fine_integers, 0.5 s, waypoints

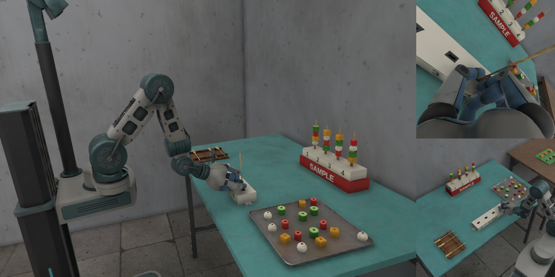R 554 -200 66, 88 -9 -48, -11 -99 -2, 7, tips 0 -15 158, -13 0 134, 0 12 158, 23 0 98. Base. Camera 51 -1087 574, 37 88 -29, 91 -40 -6
55413,-19971,6644,26580,-1645,15873,744,0,-1460,15792,-1301,0,13351,0,1184,15799,2270,0,9764,0,0,0

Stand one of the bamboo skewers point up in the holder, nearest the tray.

55415,-19975,5837,26580,-1656,15887,0,0,-933,15567,-1538,0,13163,0,249,15305,2337,0,9842,0,0,-2
